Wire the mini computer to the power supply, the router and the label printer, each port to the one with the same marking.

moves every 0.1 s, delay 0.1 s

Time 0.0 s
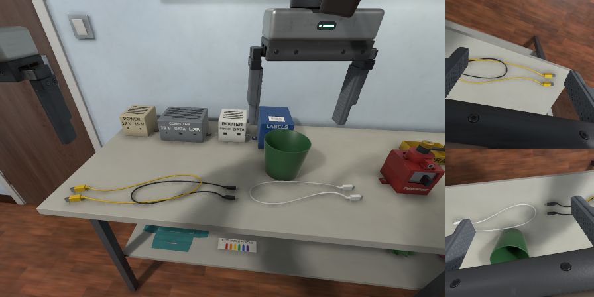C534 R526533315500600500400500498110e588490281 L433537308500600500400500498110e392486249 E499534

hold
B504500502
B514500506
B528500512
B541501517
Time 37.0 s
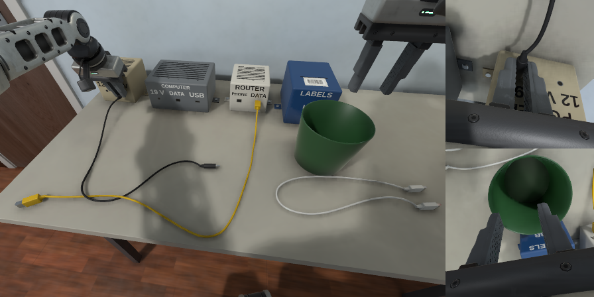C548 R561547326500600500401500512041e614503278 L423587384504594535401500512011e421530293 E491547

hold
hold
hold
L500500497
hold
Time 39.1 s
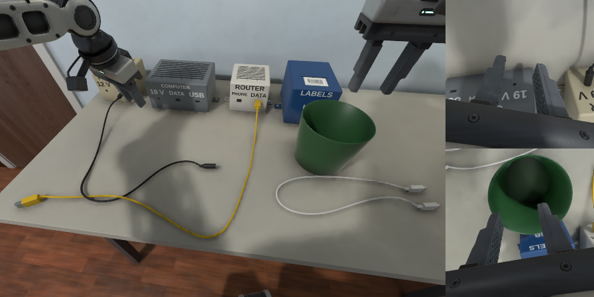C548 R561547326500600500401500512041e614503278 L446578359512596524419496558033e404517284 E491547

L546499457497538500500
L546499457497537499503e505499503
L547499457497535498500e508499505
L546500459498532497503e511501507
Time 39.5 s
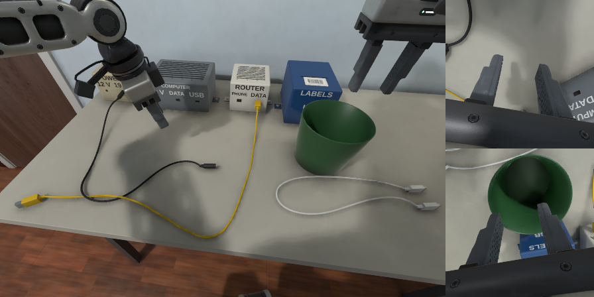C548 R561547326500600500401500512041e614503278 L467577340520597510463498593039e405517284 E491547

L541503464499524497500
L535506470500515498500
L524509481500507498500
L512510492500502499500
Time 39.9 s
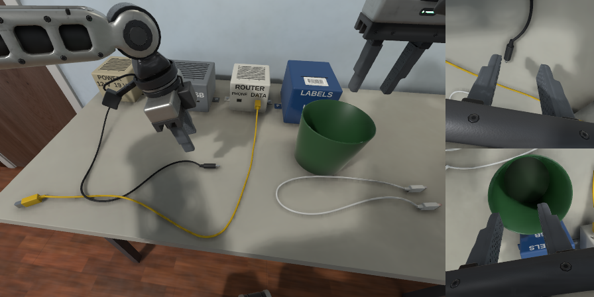C548 R561547326500600500401500512041e614503278 L485578325525597500499500600042e410518287 E491547

L504507498
hold
hold
hold
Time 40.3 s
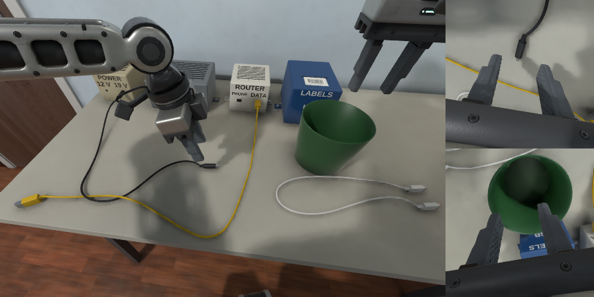C548 R561547326500600500401500512041e614503278 L488581322526597500501500600042e411519288 E491547

hold
hold
L500500501
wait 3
L501506500500500500493
L503513500500500500485
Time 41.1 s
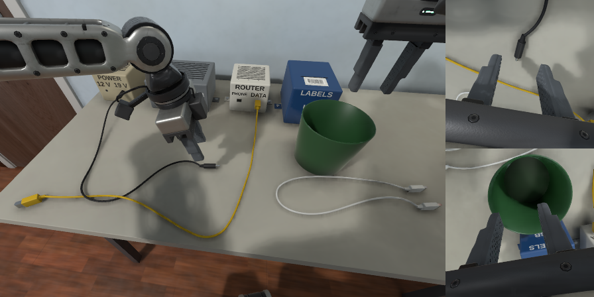C548 R561547326500600500401500512041e614503278 L488581323526597500500500600042e411519288 E491547

L506521500
L508527500500500500496e508510505
L507526500
L505520501
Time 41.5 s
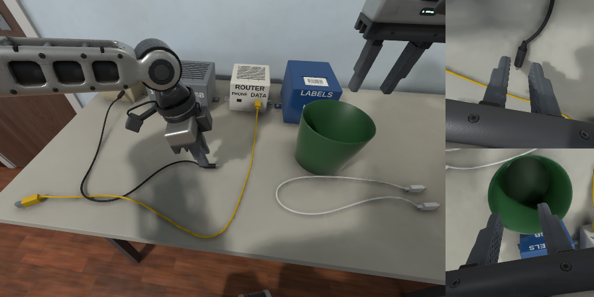C548 R561547326500600500401500512041e614503278 L490590323526597500501500600023e413523290 E491547

L503512500
L501505500
hold
hold
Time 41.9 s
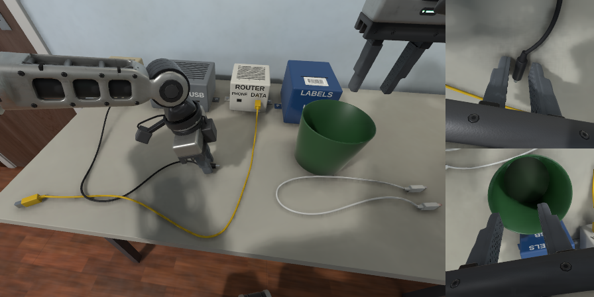C548 R561547326500600500401500512041e614503278 L492596323526597500501500600023e415526291 E491547

L500500500500500500478
hold
hold
hold
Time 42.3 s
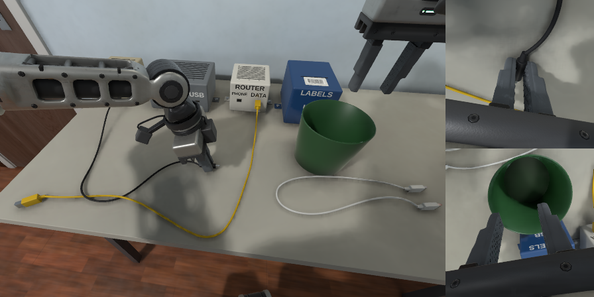C548 R561547326500600500401500512041e614503278 L492596323526597500501500600011e415526291 E491547

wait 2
L500493500
L498486502
L490480509500496501500
L481477518499490502500
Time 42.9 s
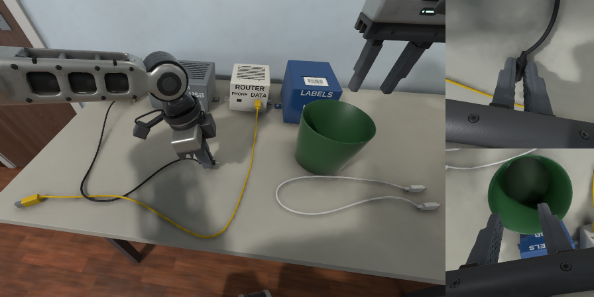C548 R561547326500600500401500512041e614503278 L491592323526597500500500600011e415525291 E491547

L473482526498478503500
L469489531498466504500e494486495
L467494533499459504500e496487496
L467495534501456503500e496490496
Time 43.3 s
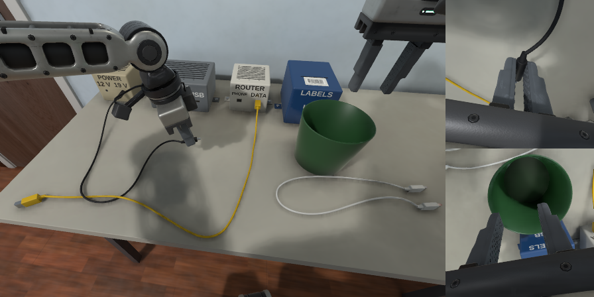C548 R561547326500600500401500512041e614503278 L479585335520598506462502592011e412520289 E491547

L466497533502454501500e497491497
L466497533502454500500
L467498534503457499500
L469500535504461499500
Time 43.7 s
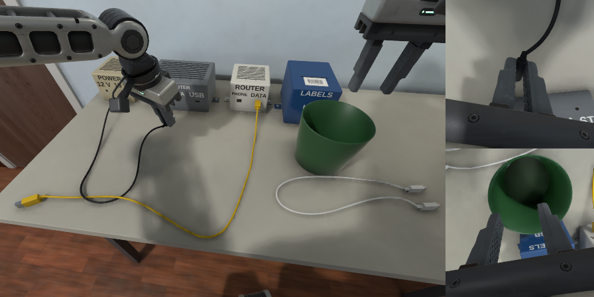C548 R561547326500600500401500512041e614503278 L464584350509598519412500547011e411516287 E491547

L473504535503472498500
L479507533502484499500
L488509525502493500500
L497508516e511504505
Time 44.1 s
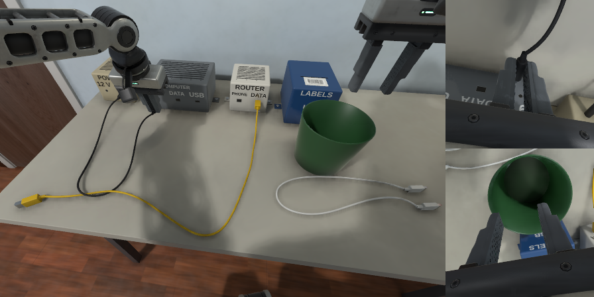C548 R561547326500600500401500512041e614503278 L453586364503597525401500512011e414519289 E491547

L501504508e507502503
Le503502502
L500500500
hold
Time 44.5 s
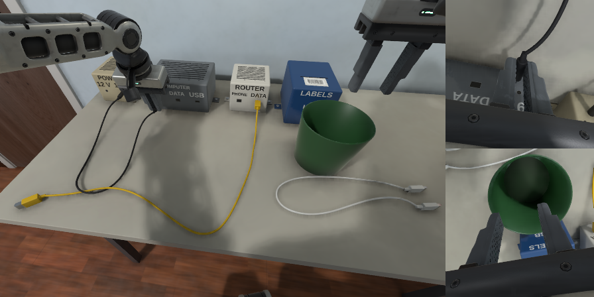C548 R561547326500600500401500512041e614503278 L453587367503597526401500512011e417521291 E491547

L500500500
L498500503501500499500
L496501506503500499500
L495501509
L497501510502500500500
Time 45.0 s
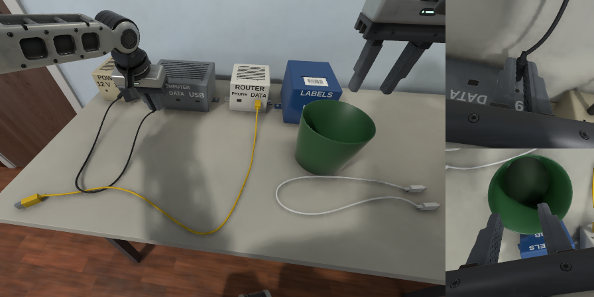C548 R561547326500600500401500512041e614503278 L452587369504596528401500512011e416522291 E491547

L499500510
L501500509
L501500509
L501500509
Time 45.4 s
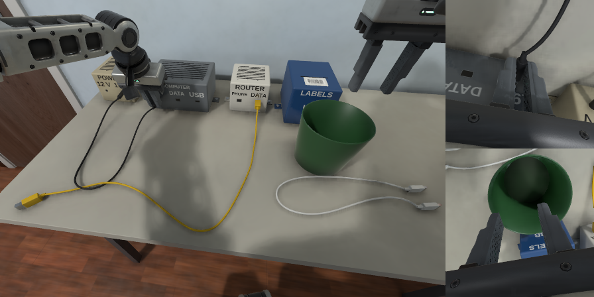C548 R561547326500600500401500512041e614503278 L452587373504596529401500512011e419523292 E491547

L501499508
hold
hold
L501500508
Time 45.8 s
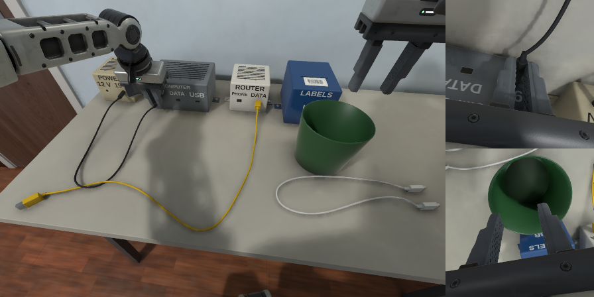C548 R561547326500600500401500512041e614503278 L452587374504596528401500512011e422525294 E491547

L501500511504500500500
L501500513
L501500513504500499500
L501500512
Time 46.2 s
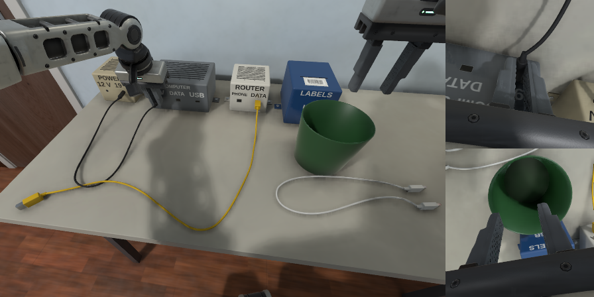C548 R561547326500600500401500512041e614503278 L452588376503596528401500512011e423525294 E491547

L501500511
L501500506503500500500
L500500501502500500500
L500500500
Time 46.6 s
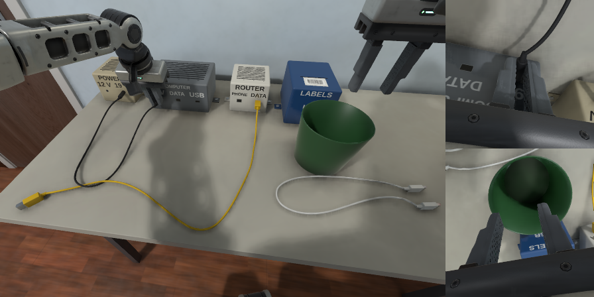C548 R561547326500600500401500512041e614503278 L452587375503596528401500512011e423525294 E491547

hold
hold
L500500500
L500500498e498496500
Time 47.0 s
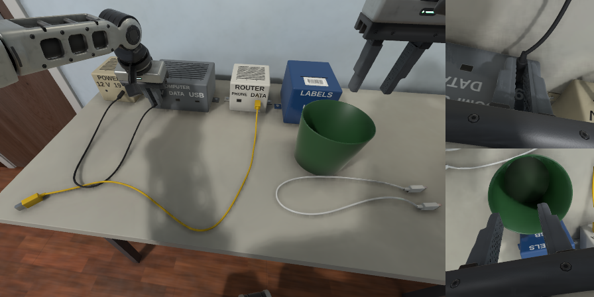C548 R561547326500600500401500512041e614503278 L452587375503596529401500512011e422525293 E491547

Le498495499
hold
hold
R493500499499498502500 L500499499499500500513
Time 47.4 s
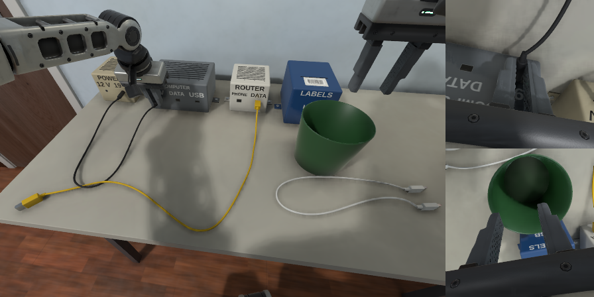C548 R561547326500600500401500512041e614503278 L452588375504595530401500512011e421524293 E491547

R483500499499496504500 L500499500
R467499499499492509500 L500499501
R453499498498488513500 L500498500
R442499497498485517500e484495517 L500494497
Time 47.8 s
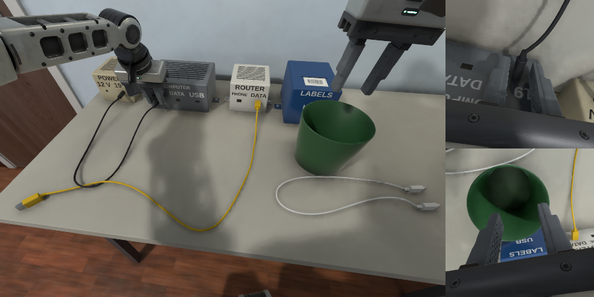C548 R550547325490599498401490503041e612502280 L452587375504596529401500512024e422524293 E491547

R435499497499483520500e482496519 L497488494
R433499497501482521500e482500521 L490483484500501500500
R433498497502483521500e481504522 L483481472500503500503
R432497496503484522500e479507523 L475486461499506500500
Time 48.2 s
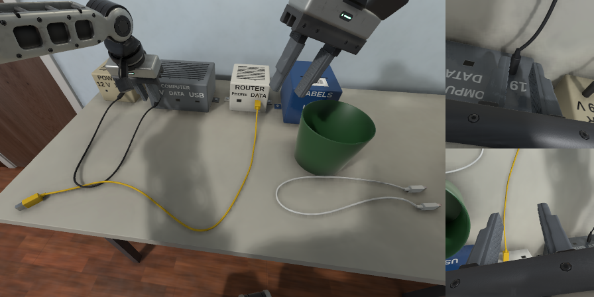C548 R522547324464593491410463478041e604501289 L449581370504596529401500514026e417520291 E491547

R432497497504484522500e478510524 L469492455498509501500
R433497497505485523500e476513524 L466496452498513501500
R434496497506486523500e474516524 L466499451498515501504
R434496498507488521500e469516524 L466499451498516500500
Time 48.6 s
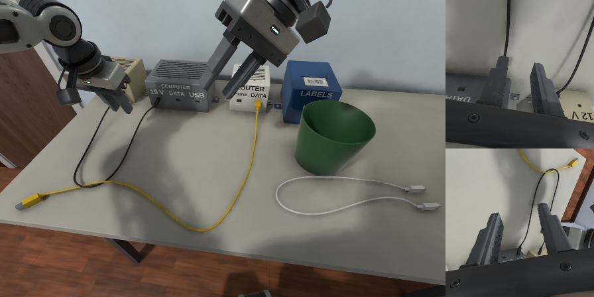C548 R493545322439577484434439457041e594504299 L436578350507596527404499529031e397514277 E491547

R435498498507490519500e465516523 L466499451498516500503
R441501497505493514500e464512519 L465500451498516501500
R450503497504496509500 L465499452498516501503
R465505497502498505500 L466499451499517500500
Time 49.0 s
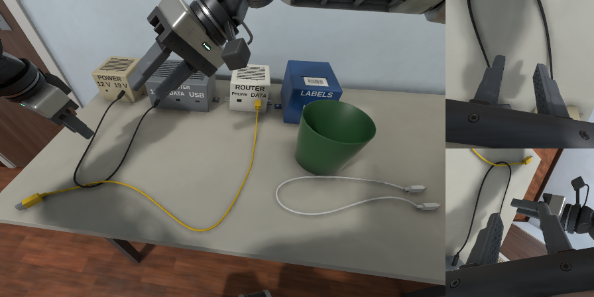C548 R466545321424563481456430444041e579511309 L421577329512597523414499550037e380516257 E491547

R480506498 L466499451499517500503
R492504500 L466499451499515500500
R498502500 L466500452499513500500
L469503457499509500500
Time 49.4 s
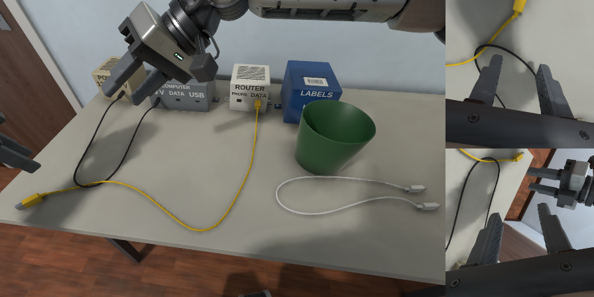C548 R459547320423560480459429443041e571513312 L407577308518597519427500569040e372523233 E491547

L475507464499506500500
L484510478
L494511491500501500503
L498508498
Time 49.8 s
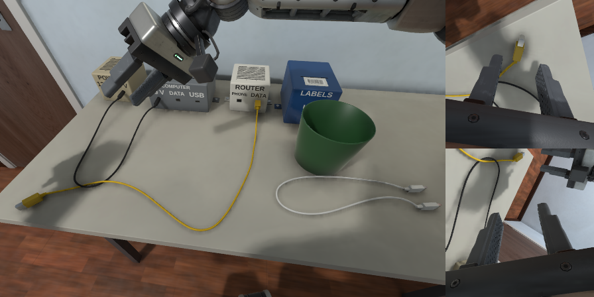C548 R459547320423560481459429443041e571513312 L398580295519597517433500574040e371529216 E491547

hold
hold
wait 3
L501505501500500500492
L503512502500501500484
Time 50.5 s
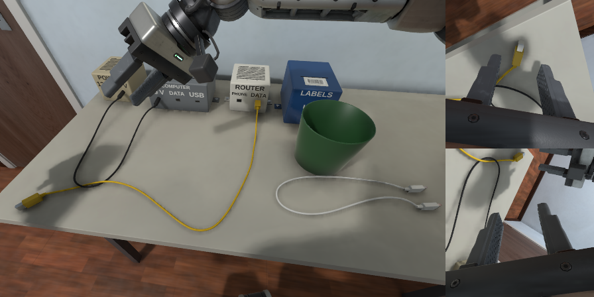C548 R459547320423561481459429443041e571513312 L398581295519597517433500574043e371530215 E491547

L504521504
L505527505
L505526505
L504520504
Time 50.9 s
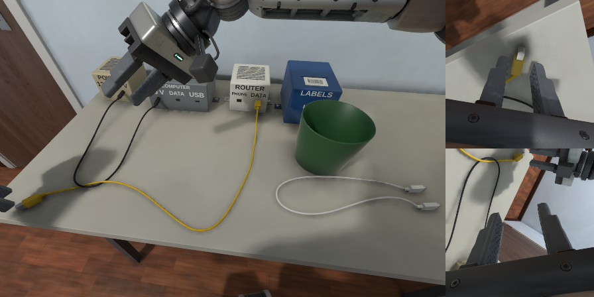C548 R459547320423561481459429443041e571513312 L399590296519597517434500575027e371530217 E491547

L502512502500500500500
L501505501500500500497
hold
hold
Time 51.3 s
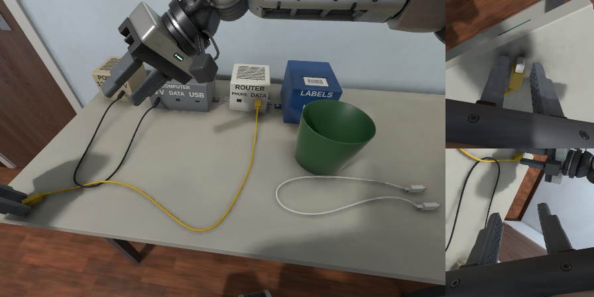C548 R459547320423561481459429443041e571513312 L401595298519597517434500575024e371530220 E491547

L500500500500500500476
hold
hold
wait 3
R495504499 L492499492
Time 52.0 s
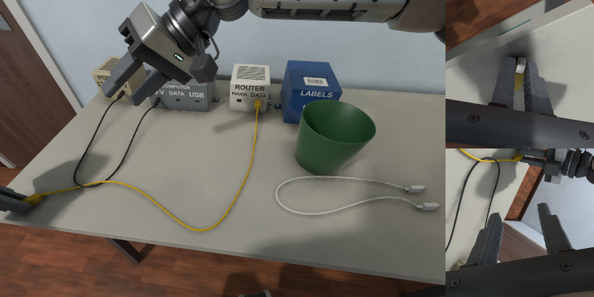C548 R459547320423561481459429443041e571513312 L401596298519597517434500575012e371530220 E491547

R487509497 L484499485
R475518493 L480499482
R466525491 L480499483
R462529491e464508505 L480499483
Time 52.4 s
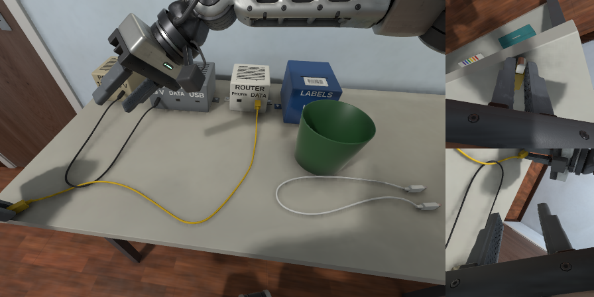C548 R453551318423561480459429443041e566514313 L395595292519597517434500575012e371531213 E491547

R464527491e464507503 L482497484e504509481
R473520493 L488493490
R484513496 L497487498
R493506498 L506479505500502500500
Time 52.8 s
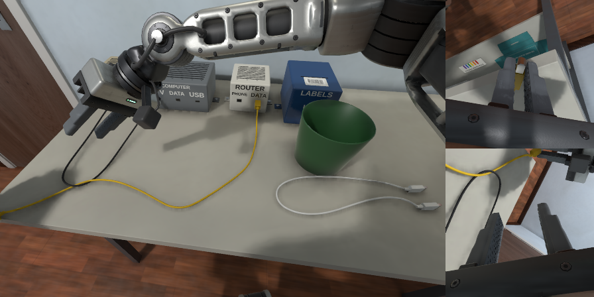C548 R438562314423561480459429443041e551518315 L388593286519597517434500575012e373534205 E491547

L513474511502506499500
L520476515506514498500
L525479519510522497500
L528483522515529496500
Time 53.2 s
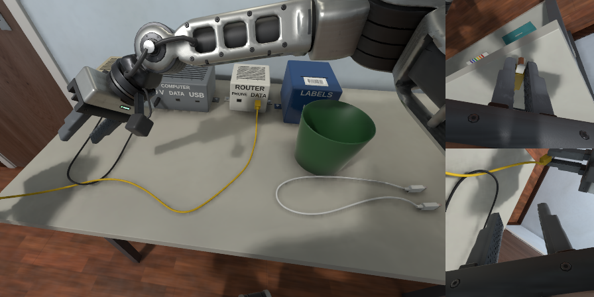C548 R436564314423561480459429443041e549518314 L393584290522596519442498581012e372533208 E491547

L529486524518534496500
L530487524521535497500
L530488524523534498500
L530488523524532499500
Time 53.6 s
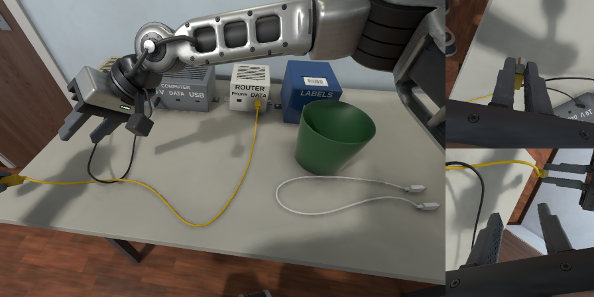C548 R436564314423561481459429443041e549518314 L405577300538588528485476596012e371530214 E491547

L530488523525531500500
L529488523526529501500
L527489522525525501500
L521492517519518501500
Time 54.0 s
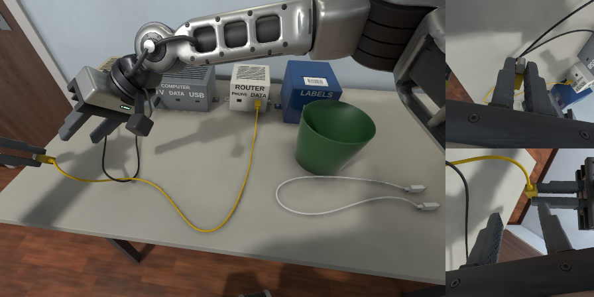C548 R436564314423561481459429443041e549518314 L419572311554576537528443577012e371528221 E491547

L514495510512511501500
L507497505506505500500
hold
hold
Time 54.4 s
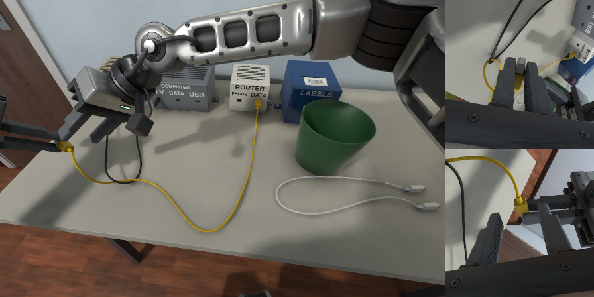C548 R436564314423561481459429443041e549518314 L425569316560569541541429558012e371528225 E491547

hold
R497502500500500500494
R493505499500500500488
R487510497
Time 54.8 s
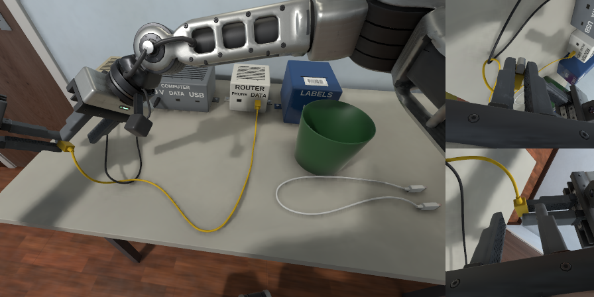C548 R435564314423560481459429443029e549519314 L425569316561568541541429558012e371528225 E491547

R484513496
R485512496
R488509497
R493506498
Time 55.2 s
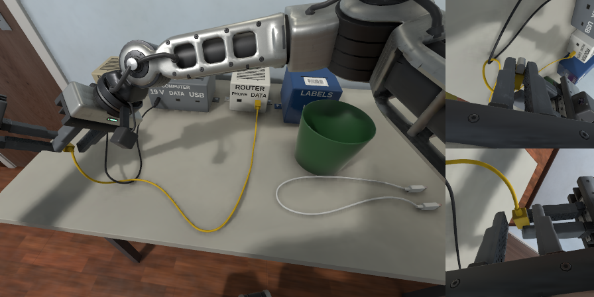C548 R429569312423561480459429443029e543522314 L425569316561568541541429558012e371528225 E491547

R497503499
R499501500
hold
hold
R500499500500500500471
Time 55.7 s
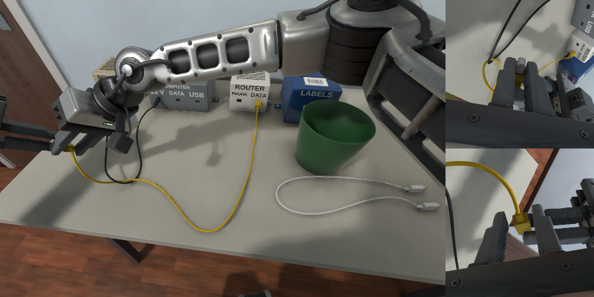C548 R428571312423561481459429443029e540523314 L425569316561568541541429558012e371528225 E491547

hold
hold
hold
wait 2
L500500500500500500513
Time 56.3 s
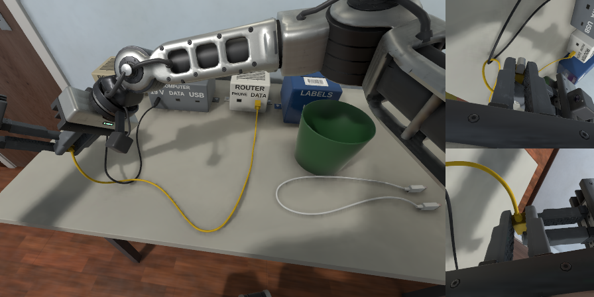C548 R428570312423561480459429443015e540523314 L425569316561568541541429558012e371528225 E491547

hold
hold
hold
L499499500
L499498499
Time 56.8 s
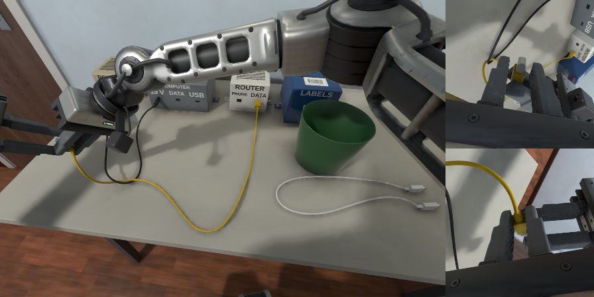C548 R428570312423561481459429443015e540523314 L425569316561568541541429558025e371528225 E491547

R502502501 L497496498
R505505504 L494493496
R511510512500502497500 L490490493499500501503
R519513522501506491500 L488487490498500503500
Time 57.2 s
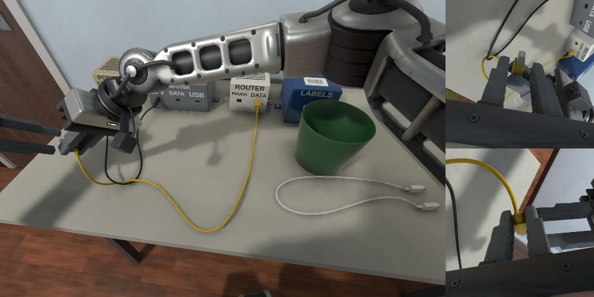C548 R429572313423561481458429443015e541524314 L423567315560569541541429558026e371528223 E491547

R524515529502512483500 L487488488493501510506
R526515534503519476500e483453488 L486491486486501521500e501485515
R527514537505525472500 L486493485481500530505
R528512538508528472500 L486493482478500534500
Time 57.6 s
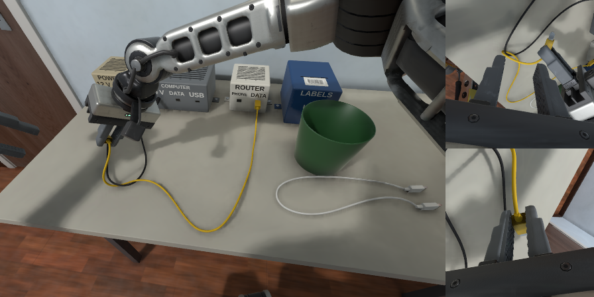C548 R440579326441581498429447453015e540513312 L417562309544585529555449566039e371526224 E491547

R529511539511530474500e465475478 L488494482479500532503
R529509539514531477500e469493484 L490494484483500526500
R528509539516530480500e473509491 L494495488489500517500
R526509538517527483500e477519496 L498498495495500508500
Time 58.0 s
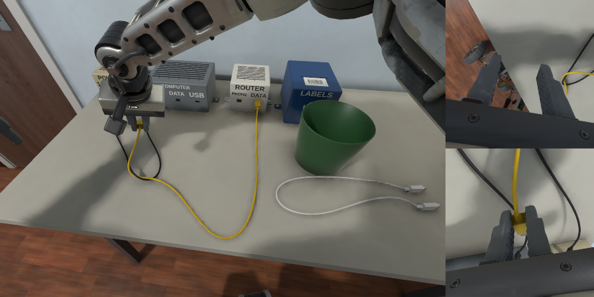C548 R452583343481593532402484487015e525501303 L413559302503600503567496574042e374515238 E491547

R522510536515520488500e485526502 L500500499
R518511534510512493500e496529507
R513512528505506497500e502526508
R507510520e503521507
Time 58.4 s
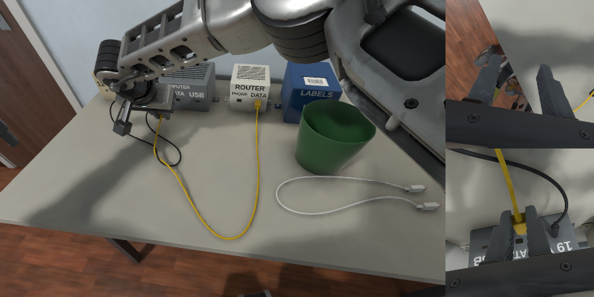C548 R461587359506586551401500512015e519511304 L412559301499600500567500574042e375513240 E491547

R502507511
hold
hold
R500500499
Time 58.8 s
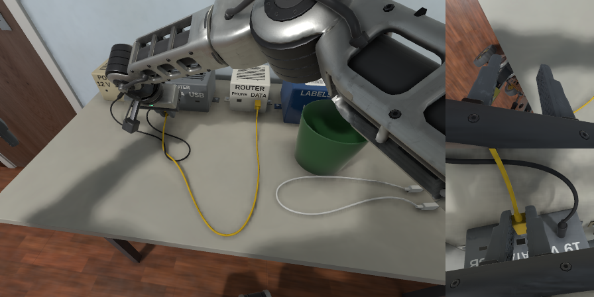C548 R462589363506586551401500512015e520517305 L412559301500600500567500574042e375513240 E491547

hold
R502500502
R505500506
R507500510501500500500e506506505
R508500513e510510506
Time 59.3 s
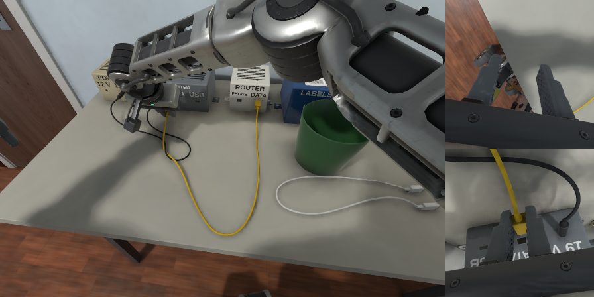C548 R463589364506586551401500512015e520517306 L412559301500600500567500574042e375513240 E491547

R507500513501500500500e507510505
R504500510e505509503
R502500509
R501500509
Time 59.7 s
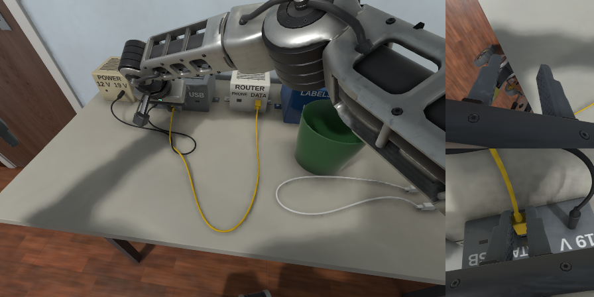C548 R466589369506585552401500512015e523521308 L412559301500600500567500574042e375513240 E491547

R501500508
hold
R501501504
hold
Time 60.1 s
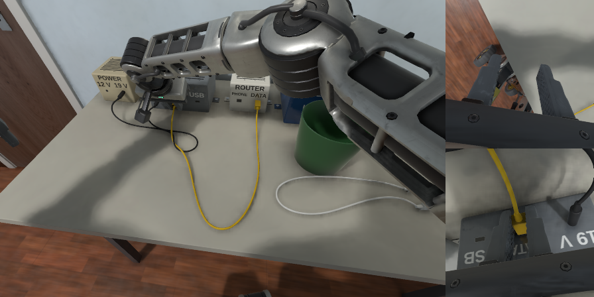C548 R466589372506585552401500512015e522523308 L412559301500600500567500574042e375513240 E491547

hold
R502501508501500500500
R502501512502500500500
R502501514503500500500
R503501516
R503501514
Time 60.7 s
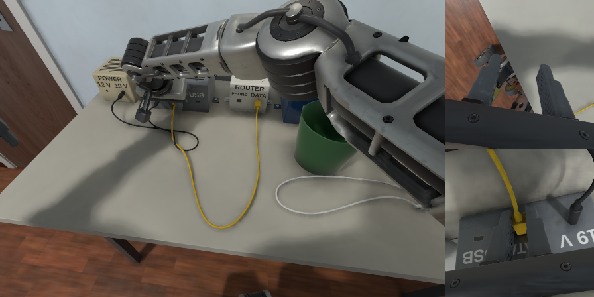C548 R466589373507585553401500513015e521524308 L412559301500600500567500574042e374513241 E491547

R502501513
R502501508501500500500
R501500503500500500500
R501500502
